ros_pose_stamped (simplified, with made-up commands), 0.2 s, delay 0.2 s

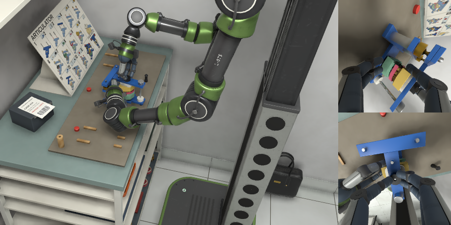R 457 -83 997, 1 3 -100, -19 -98 -3, 10, tips 0 -12 141, 12 12 145, -12 18 147. L 475 -42 929, 13 -81 -57, 43 -48 77, 50, tips 0 34 146, 12 -33 146, -12 -33 146. Base. Camera 102 1089 1947, 10 -72 -68, -97 -21 8
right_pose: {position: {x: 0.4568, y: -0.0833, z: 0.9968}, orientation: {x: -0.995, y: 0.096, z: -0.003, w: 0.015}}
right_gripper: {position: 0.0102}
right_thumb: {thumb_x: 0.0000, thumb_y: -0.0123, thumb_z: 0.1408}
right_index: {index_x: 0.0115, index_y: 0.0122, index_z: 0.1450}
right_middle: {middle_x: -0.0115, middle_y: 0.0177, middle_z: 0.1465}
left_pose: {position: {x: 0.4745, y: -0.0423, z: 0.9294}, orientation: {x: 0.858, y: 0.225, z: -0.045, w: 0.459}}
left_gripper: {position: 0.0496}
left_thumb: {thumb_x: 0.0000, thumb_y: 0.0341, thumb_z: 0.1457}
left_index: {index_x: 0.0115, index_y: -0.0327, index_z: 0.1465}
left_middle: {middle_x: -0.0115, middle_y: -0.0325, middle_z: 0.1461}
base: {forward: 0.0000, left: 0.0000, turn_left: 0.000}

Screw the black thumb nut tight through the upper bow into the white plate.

right_pose: {position: {x: 0.4570, y: -0.0835, z: 0.9959}, orientation: {x: -0.995, y: 0.096, z: -0.003, w: 0.012}}
right_gripper: {position: 0.0153}
right_thumb: {thumb_x: 0.0000, thumb_y: -0.0149, thumb_z: 0.1408}
right_index: {index_x: 0.0115, index_y: 0.0145, index_z: 0.1442}
right_middle: {middle_x: -0.0115, middle_y: 0.0192, middle_z: 0.1461}
left_pose: {position: {x: 0.4743, y: -0.0424, z: 0.9293}, orientation: {x: 0.859, y: 0.224, z: -0.045, w: 0.459}}
left_gripper: {position: 0.0483}
left_thumb: {thumb_x: 0.0000, thumb_y: 0.0326, thumb_z: 0.1455}
left_index: {index_x: 0.0115, index_y: -0.0326, index_z: 0.1467}
left_middle: {middle_x: -0.0115, middle_y: -0.0319, middle_z: 0.1460}
